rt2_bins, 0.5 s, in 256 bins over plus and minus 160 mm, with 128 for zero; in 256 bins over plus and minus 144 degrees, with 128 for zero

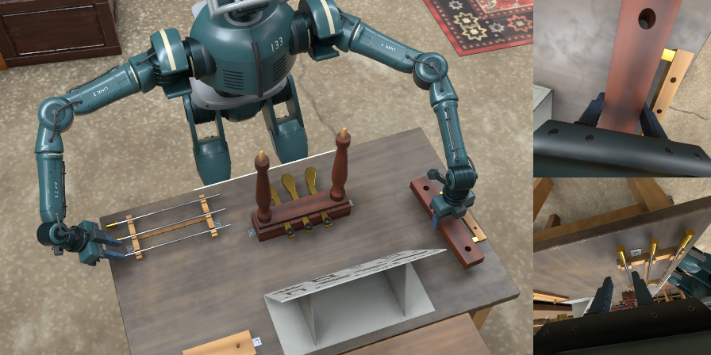R 362 -481 73, 1 65 -76, -100 0 -1, 34. L 550 416 47, 0 0 -100, -9 100 0, 56. Base. Camera 1405 -355 1750, -56 16 -82, 31 95 -2

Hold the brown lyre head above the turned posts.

0 128 128 128 128 128 128 177 128 128 141 128 128 128 149 128 128 128
